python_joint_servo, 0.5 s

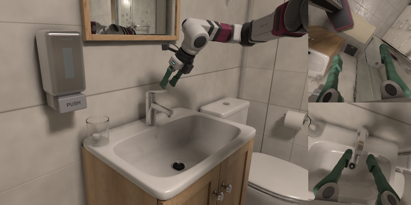R joints 3 80 111 -130 82 67, 402 -472 1041, 40 -40 -82, -70 -71 0, 40. L joints 2 131 128 -55 68 -150, 271 287 1177, 0 0 -100, 0 100 0, 100. Torso joints 834. Camera 456 365 1208, 0 -96 -28, -100 0 0
right.servo_j([0.045, 1.396, 1.938, -2.276, 1.429, 1.168])
right.gripper.move(0.040)
left.servo_j([0.029, 2.278, 2.227, -0.960, 1.187, -2.610])
left.gripper.move(0.100)
torso.move(0.834)

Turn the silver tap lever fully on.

right.servo_j([0.057, 1.310, 1.863, -2.344, 1.409, 1.090])
left.servo_j([0.026, 2.283, 2.226, -0.957, 1.183, -2.612])
